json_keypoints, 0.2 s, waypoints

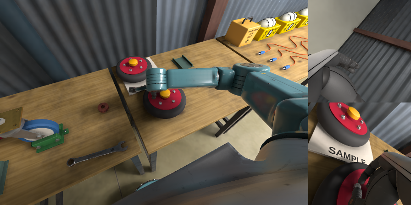R 494 -202 55, -1 0 -100, 87 -49 0, 3, tips 18 34 106, 18 61 108, 7 44 72. L 434 438 631, 100 -9 2, -8 -96 -26, 96, tips 15 12 123, 21 -106 124, 4 -106 125. Base. Head -25 54. Camera 134 -31 535, 53 -25 -81, -42 -91 0
{"right": {"points": [495.3, -201.7, 174.6, 484.4, -196.4, 54.7, 504.6, -207.9, 54.6], "thumb": [18.5, 34.0, 106.0], "index": [18.2, 61.0, 107.8], "middle": [6.7, 43.7, 71.6]}, "left": {"points": [314.2, 448.7, 628.4, 429.2, 382.4, 616.3, 438.2, 494.2, 646.2], "thumb": [15.1, 11.9, 123.1], "index": [21.2, -105.6, 124.3], "middle": [4.1, -106.2, 125.3]}, "base": [0.0, 0.0, 0.000], "head": [-0.438, 0.941]}

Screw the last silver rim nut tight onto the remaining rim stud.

{"right": {"points": [496.6, -201.8, 175.4, 484.3, -201.4, 55.4, 508.5, -202.5, 55.3], "thumb": [18.5, 33.2, 105.9], "index": [18.2, 61.5, 107.6], "middle": [6.7, 43.7, 72.7]}, "left": {"points": [314.5, 448.6, 628.2, 429.5, 382.4, 616.0, 438.5, 494.1, 645.9]}}
